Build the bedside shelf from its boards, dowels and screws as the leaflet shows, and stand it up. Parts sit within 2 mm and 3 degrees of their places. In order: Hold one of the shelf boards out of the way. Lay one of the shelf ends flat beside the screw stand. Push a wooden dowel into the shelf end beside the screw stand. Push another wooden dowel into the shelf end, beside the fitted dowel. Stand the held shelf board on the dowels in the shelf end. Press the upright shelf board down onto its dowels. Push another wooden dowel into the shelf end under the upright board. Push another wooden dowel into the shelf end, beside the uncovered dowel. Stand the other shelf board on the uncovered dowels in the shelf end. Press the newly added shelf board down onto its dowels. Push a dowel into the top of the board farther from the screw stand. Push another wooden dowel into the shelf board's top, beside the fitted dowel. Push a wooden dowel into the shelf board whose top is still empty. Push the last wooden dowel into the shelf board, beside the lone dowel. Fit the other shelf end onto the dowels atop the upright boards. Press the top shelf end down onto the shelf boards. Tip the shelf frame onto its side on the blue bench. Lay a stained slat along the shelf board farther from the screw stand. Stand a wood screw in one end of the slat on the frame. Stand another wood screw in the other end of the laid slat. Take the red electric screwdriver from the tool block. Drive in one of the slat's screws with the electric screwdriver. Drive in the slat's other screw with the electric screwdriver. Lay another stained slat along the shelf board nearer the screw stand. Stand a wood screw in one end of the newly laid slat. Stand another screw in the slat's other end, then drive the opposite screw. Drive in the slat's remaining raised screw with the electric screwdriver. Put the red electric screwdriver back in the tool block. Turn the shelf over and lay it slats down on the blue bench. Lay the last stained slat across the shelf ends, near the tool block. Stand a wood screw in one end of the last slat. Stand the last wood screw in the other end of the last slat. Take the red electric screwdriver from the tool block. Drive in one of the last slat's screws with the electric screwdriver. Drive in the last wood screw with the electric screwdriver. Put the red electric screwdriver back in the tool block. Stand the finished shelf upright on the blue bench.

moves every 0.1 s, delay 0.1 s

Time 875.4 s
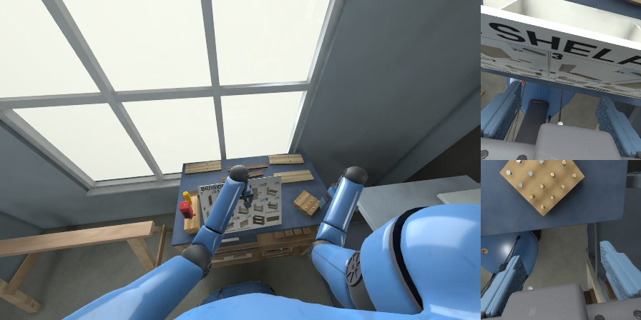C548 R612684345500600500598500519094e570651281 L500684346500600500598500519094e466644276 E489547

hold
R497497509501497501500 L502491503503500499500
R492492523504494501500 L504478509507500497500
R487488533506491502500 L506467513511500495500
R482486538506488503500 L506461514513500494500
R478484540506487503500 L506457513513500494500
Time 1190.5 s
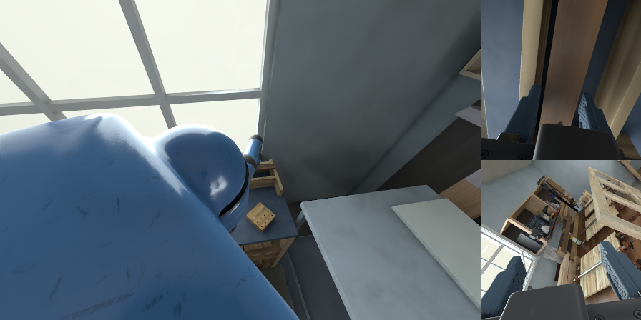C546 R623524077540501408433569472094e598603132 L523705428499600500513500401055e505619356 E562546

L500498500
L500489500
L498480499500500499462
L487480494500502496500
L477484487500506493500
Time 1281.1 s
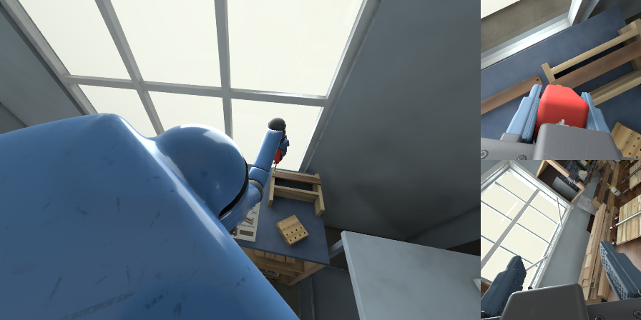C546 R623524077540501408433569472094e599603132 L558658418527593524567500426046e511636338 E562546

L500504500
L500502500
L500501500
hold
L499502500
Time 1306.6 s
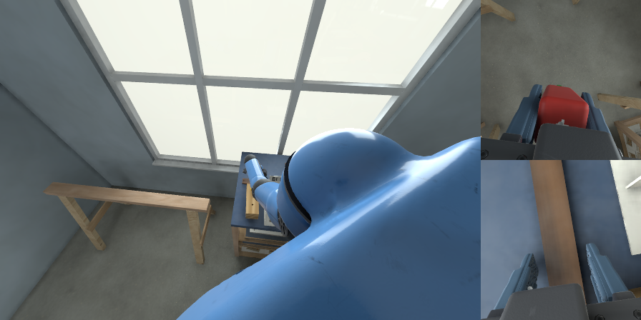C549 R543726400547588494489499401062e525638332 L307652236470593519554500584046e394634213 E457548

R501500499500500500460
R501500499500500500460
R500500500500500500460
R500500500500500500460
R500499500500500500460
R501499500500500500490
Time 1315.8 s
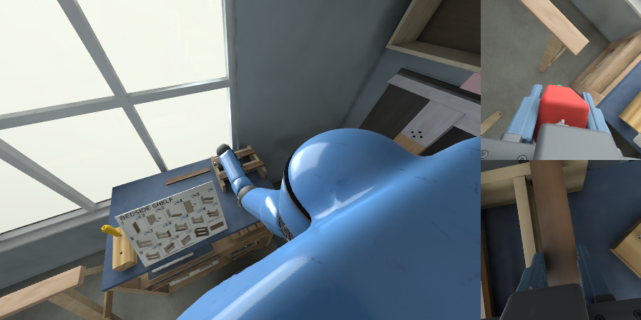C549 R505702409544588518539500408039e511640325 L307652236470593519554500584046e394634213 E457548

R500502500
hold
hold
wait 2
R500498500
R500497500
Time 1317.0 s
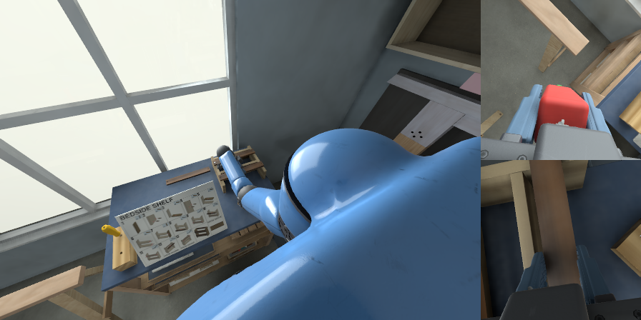C549 R505703409544588518539500408039e511640325 L307652236470593519554500584046e394634213 E457548

hold
R500499500
R500497500
hold
hold
R501501500
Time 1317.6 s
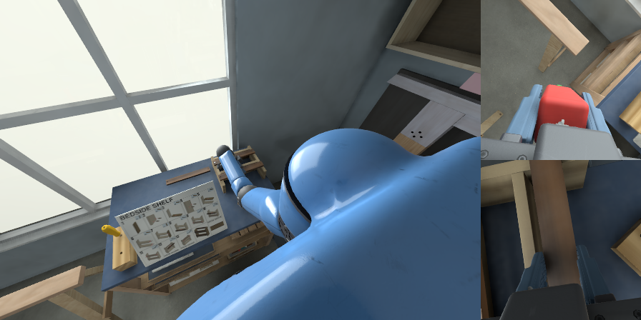C549 R505703409544588518539500408039e511640325 L307652236470593519554500584046e394634213 E457548

hold
hold
hold
R500500499500500500517
hold
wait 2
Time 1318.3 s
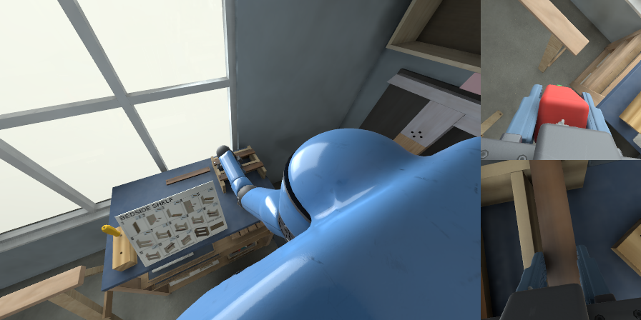C549 R505703409544588518539499408044e511640326 L307652236470593519554500584046e394634213 E457548

hold
hold
R501493500
R501482500
R501478495501499503462
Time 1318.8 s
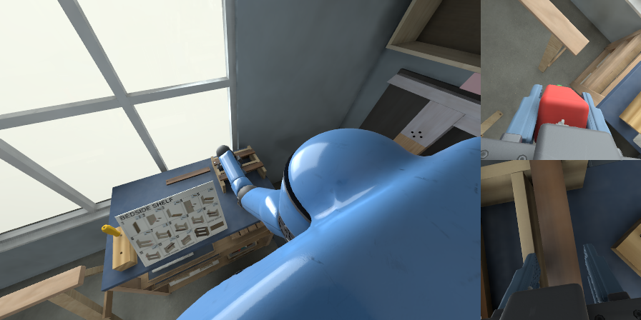C549 R505701409544588518539500408056e511640325 L307652236470593519554500584046e394634213 E457548

R503480485504496506500
R506485472505491508500
R507489460504488509500
R505496455499486509500
R502505458494485507500
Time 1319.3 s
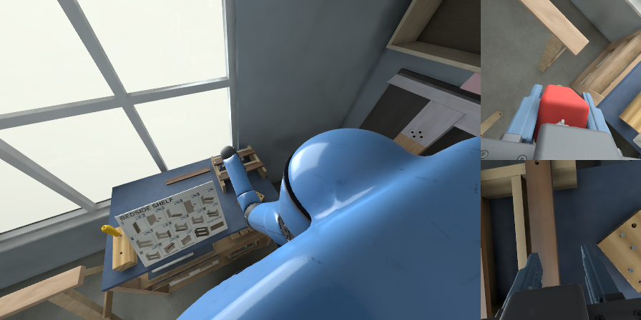C549 R506692395528592529552511415036e521653303 L307652236470593519554500584046e394634213 E457548

R500514464491485506500
R497522469488486505500
R495525473486487504500
R495524475486488504500
R496521475488488504500
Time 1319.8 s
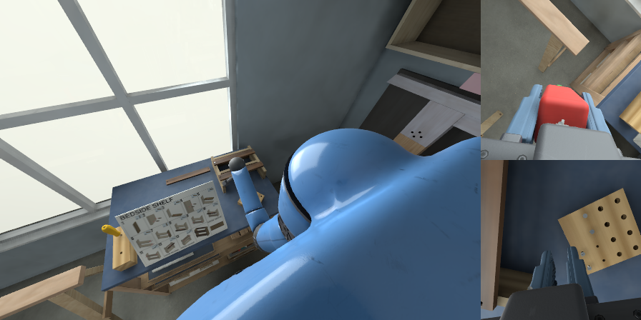C549 R505701378513598517571503429018e525655294 L307652236470593519554500584046e394634213 E457548

R496517474489488505500
R496511476491489506500
R497505479495490506500
R499502485497494504500
hold
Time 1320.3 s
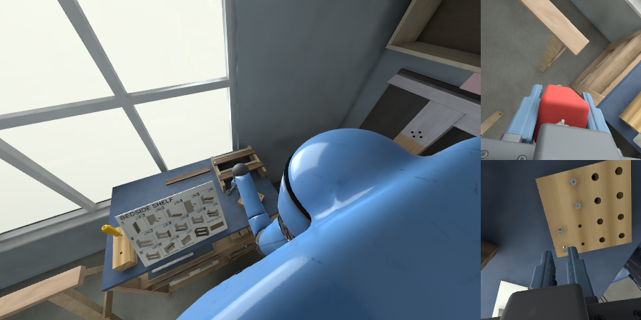C549 R503709365501600501585499447018e528656289 L307652236470593519554500584046e394634213 E457548

R500500499500499501500
hold
R500500500500500500500
hold
R501501500
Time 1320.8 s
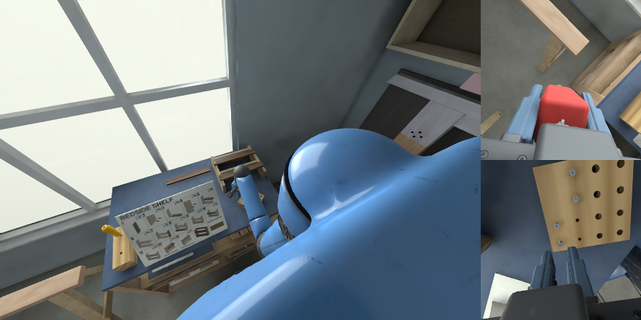C549 R502709363500600500586500449018e528656288 L307652236470593519554500584046e394634213 E457548

R501508500
R500515500
R499518500500500499500
R500516500
R500513500500501500500
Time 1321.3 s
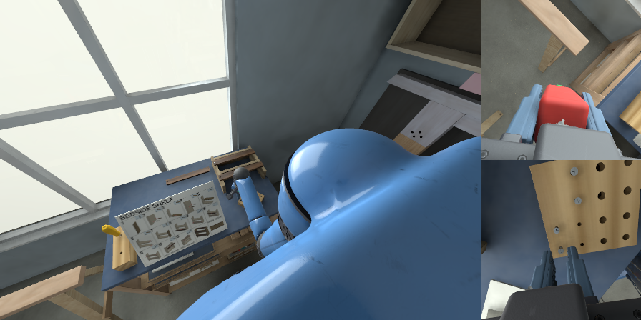C549 R502715364500600500586500449018e528656288 L307652236470593519554500584046e394634213 E457548

R501510499
R501505500
hold
hold
R500499500500500500497
R500500499500500500496
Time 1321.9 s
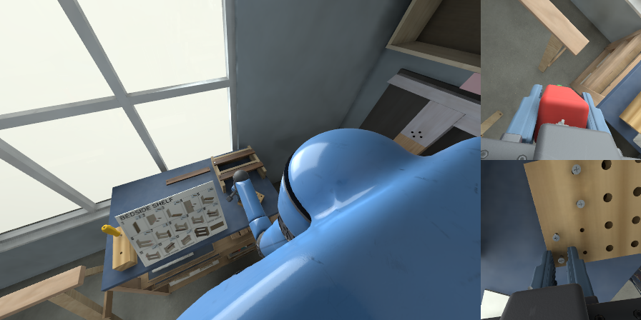C549 R502719364500600500585499448018e528656288 L307652236470593519554500584046e394634213 E457548

R500500500500500500508
hold
R501499500500500500497
hold
hold
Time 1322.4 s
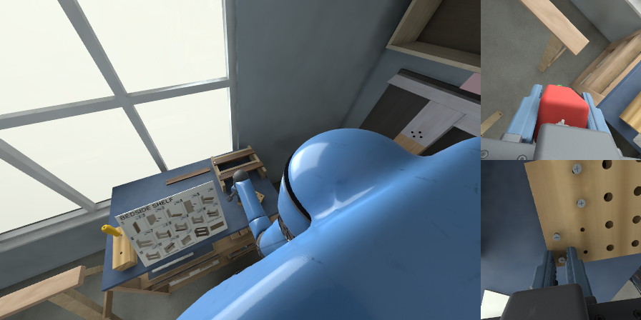C549 R502719364501600500585499448016e528656288 L307652236470593519554500584046e394634213 E457548

hold
hold
R500500500500500500497
hold
hold
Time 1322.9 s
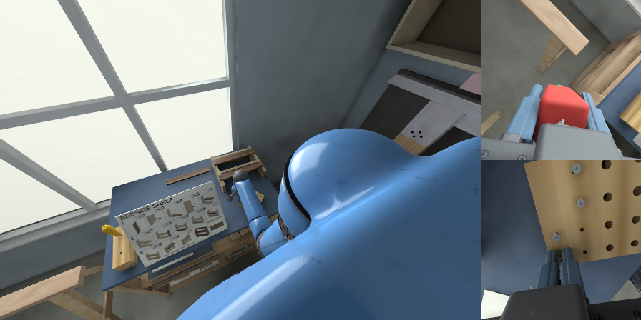C549 R502719364501600500585499448007e528656288 L307652236470593519554500584046e394634213 E457548

R501498500
R501490500
R500482500
R500478499
R501479499
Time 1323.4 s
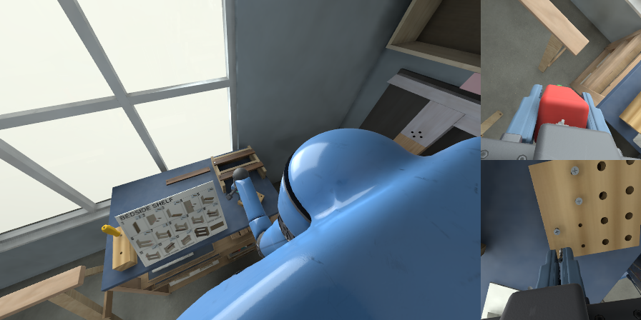C549 R502714364501600500585499448007e528656288 L307652236470593519554500584046e394634213 E457548

R501488500
R501496500
hold
hold
R500500500
hold
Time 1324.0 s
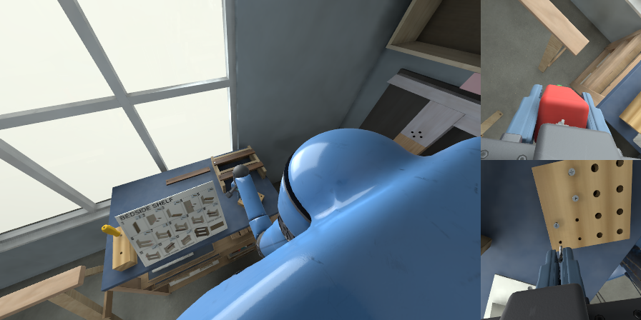C549 R502709363501600500585499448007e528656288 L307652236470593519554500584046e394634213 E457548

R502497508501500501500
R505491522503501501500
R509485533504502501500
R511482540504502501500
R513480543505502501500
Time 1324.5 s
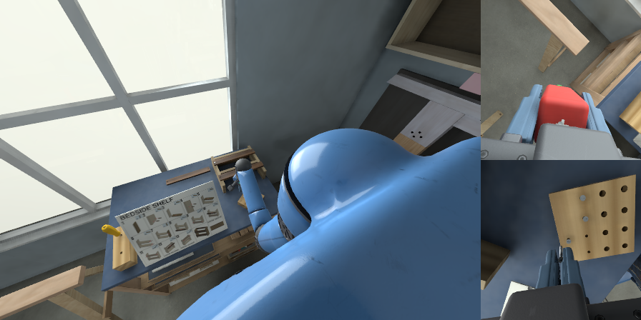C549 R505704375499600504584503446007e527655294 L307652236470593519554500584046e394634213 E457548

R515478544505502501500
R517476544505501500500
R517475543505500500500
R517475543505499501500
R517474543505498501500
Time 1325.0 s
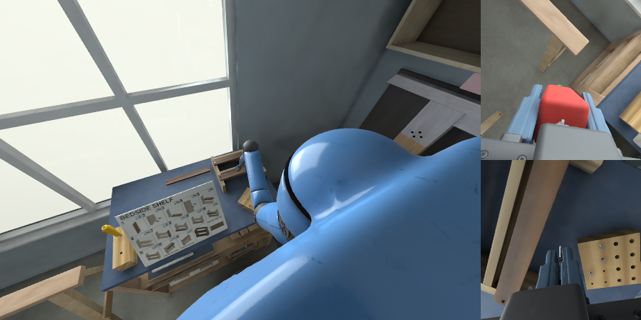C549 R513692399498599513583509445007e526650312 L307652236470593519554500584046e394634213 E457548

R516474543503495500500
R513476543502491500500
R508482537501487500500
R503492526498484500500
R501501515497483499500
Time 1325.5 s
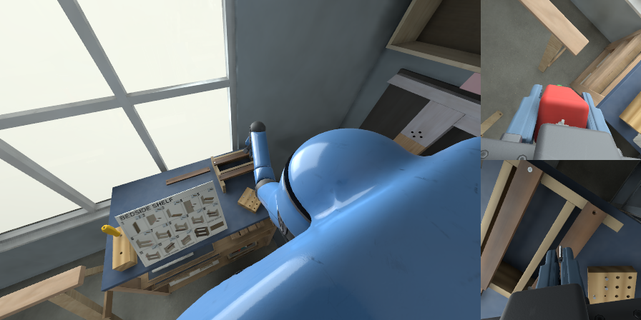C549 R519680421495599516591511461007e528638332 L307652236470593519554500584046e394634213 E457548

R502508507496483498500
R506513501496483497500
R512515499496483497500
R519515497496484497500
R524514497496486497500
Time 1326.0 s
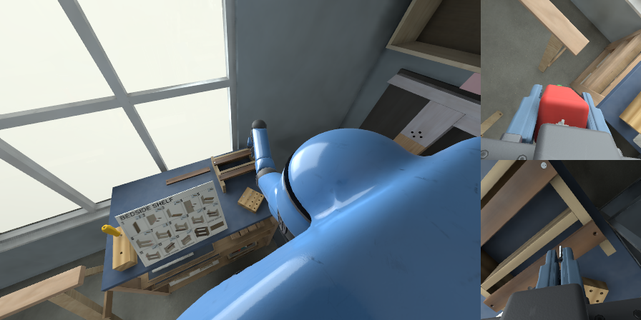C549 R523686424496600505600505492007e529631340 L307652236470593519554500584046e395634213 E457548

R526513497497487497500
R527511496498489497500
R521507496498493497500
R510502498499497498500
hold
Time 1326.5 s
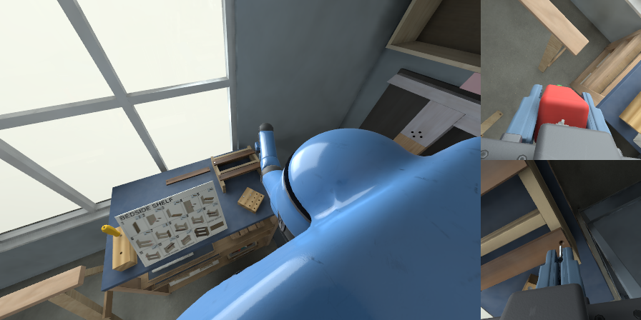C549 R535692422500600500599500512007e533629342 L307652236470593519554500584046e394634213 E457548

R500500500
R500500500
R500501500
R500503500
R500504500500500501500
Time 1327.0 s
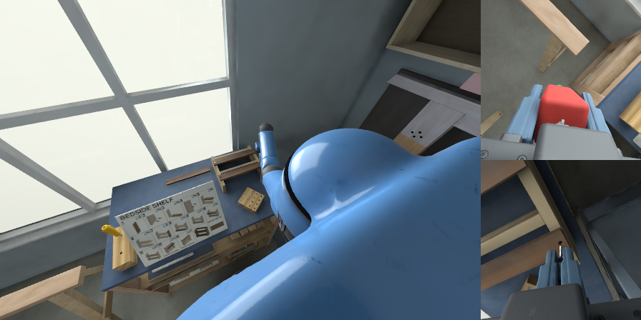C549 R536693422501600500599499512007e533629342 L307652236470593519554500584046e395634213 E457548

R500505499
hold
R500501500
R501501500
R501503500
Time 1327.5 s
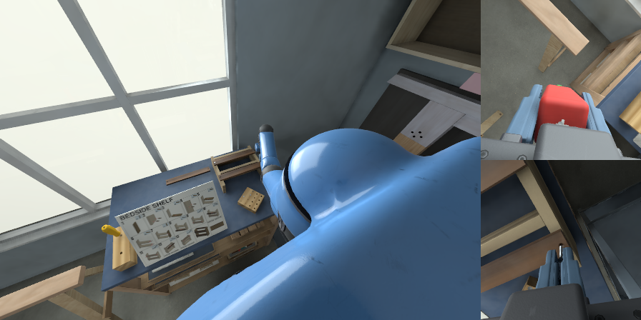C549 R535694422500600500599500512007e533629342 L307652236470593519554500584046e394634213 E457548

R501504500
R500504500
R500504500
R500503500
R501503500
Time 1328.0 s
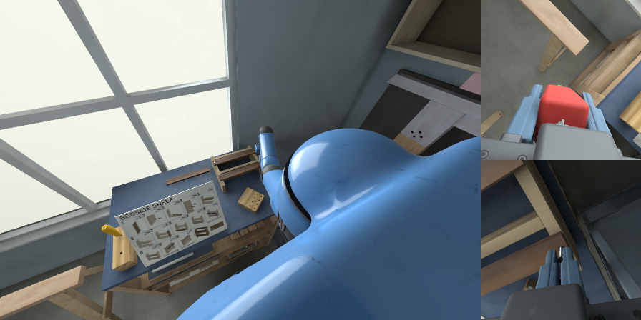C549 R535697422500600500599500512007e533629343 L307652236470593519554500584046e394634213 E457548

hold
R502500500
R502500500
hold
hold
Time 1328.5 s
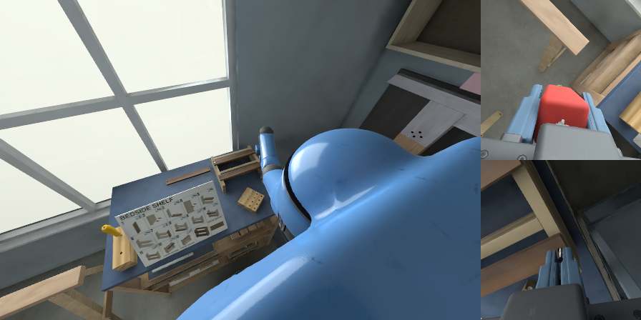C549 R536698422500600500599500512007e534629343 L307652236470593519554500584046e394634213 E457548

R500501500
R500502500
hold
hold
R500500499
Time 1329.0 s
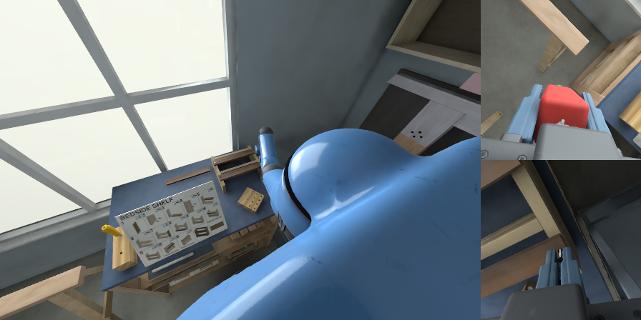C549 R536698422500600500599500512007e534629343 L307652236470593519554500584046e394634213 E457548

hold
hold
hold
R501500500500500500511
hold
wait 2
